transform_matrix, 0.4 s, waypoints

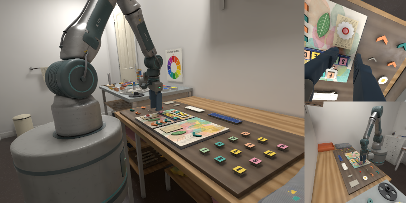R 357 325 68, -4 12 -99, -29 95 13, 46. Camera 186 -606 319, 17 96 -23, 98 -19 -7
matrix: -0.955 -0.294 -0.039 0.357 -0.296 0.947 0.123 0.325 0.001 0.129 -0.992 0.068; gripper: 0.046

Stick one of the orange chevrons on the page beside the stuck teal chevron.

matrix: -0.954 -0.295 -0.050 0.319 -0.299 0.940 0.162 0.484 -0.001 0.169 -0.986 0.055
